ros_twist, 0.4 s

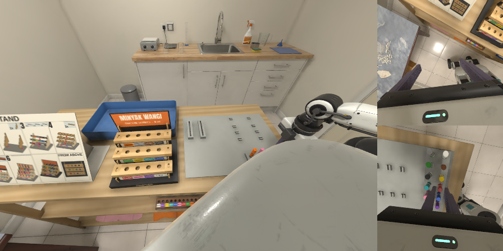R 136 -525 91, 0 0 -100, -84 55 0, 27. L 380 330 324, 0 0 -100, 0 -100 0, 128. Base. Head -37 45. Camera 135 -49 562, 56 -43 -71, -60 -80 0

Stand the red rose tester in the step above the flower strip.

right_twist: {linear: {x: 0.000, y: 0.000, z: -0.053}, angular: {x: 0.00, y: 0.00, z: 0.00}}
right_gripper: {position: 0.027}
left_twist: {linear: {x: 0.000, y: 0.000, z: 0.000}, angular: {x: 0.00, y: 0.00, z: 0.00}}
left_gripper: {position: 0.128}
cmd_vel: {linear: {x: 0.000, y: 0.000}, angular: {z: 0.000}}
head: {pan: 0.00, tilt: 0.00}
